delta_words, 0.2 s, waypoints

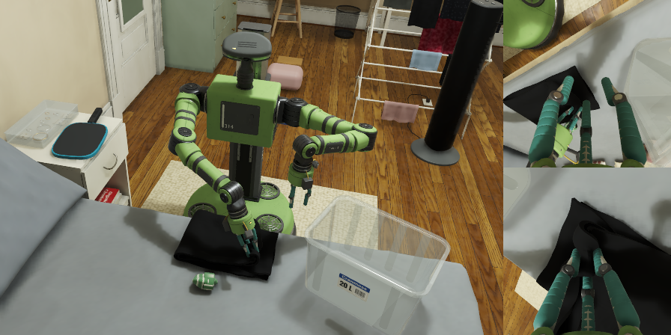R 72 1166 1125, 35 91 -24, -64 4 -77, 22. L 223 1038 1252, 0 100 0, 98 0 -18, 50. Camera 1222, 4 58 81, 100 -6 0

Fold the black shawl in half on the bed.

R right 0 tipaway 0 close 8 L right 0
